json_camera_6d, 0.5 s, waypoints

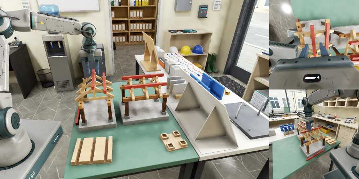R -231 -99 936, 0 87 49, 98 -9 17, 38. Base. Camera 637, 0 -87 -49
{"arm": {"position": [-0.231, -0.099, 0.936], "rotation": [-0.194, -0.483, 0.854, 0.981, -0.093, 0.170], "gripper": 0.038}, "base": [0.000, 0.000, 0.000]}

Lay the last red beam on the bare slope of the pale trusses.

{"arm": {"position": [-0.264, -0.139, 0.937], "rotation": [-0.192, -0.429, 0.883, 0.981, -0.093, 0.169], "gripper": 0.038}, "base": [0.000, 0.000, 0.000]}
